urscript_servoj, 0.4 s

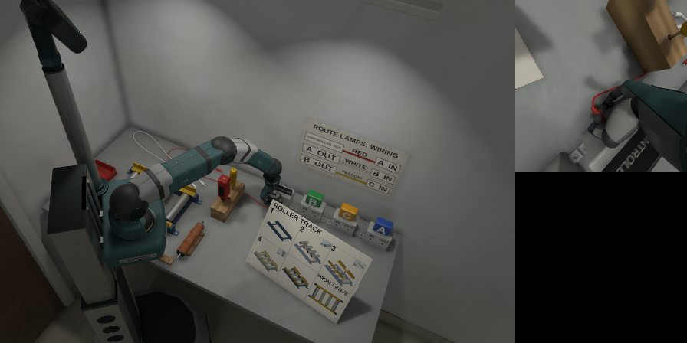R joints -25 80 59 36 -125, 645 227 33, 58 -28 -77, -64 42 -64, 0, tips 22 36 107, 20 56 108, 7 45 63. Torso joints 784. Base. Camera 169 -814 1473, 22 64 -73, 96 -26 7
servoj([-0.4283, 1.3940, 1.0367, 0.6276, -2.1855])
rq_move(255)
set_thumb([0.022, 0.036, 0.107])
set_index([0.020, 0.056, 0.108])
set_middle([0.007, 0.045, 0.063])
set_torso([0.784])
set_base([0.000, 0.000, 0.0000])

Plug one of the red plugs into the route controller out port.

servoj([-0.4340, 1.4000, 1.0074, 0.6449, -2.1870])
set_thumb([0.020, 0.053, 0.096])
set_index([0.022, 0.039, 0.098])
set_base([0.000, 0.000, 0.0004])
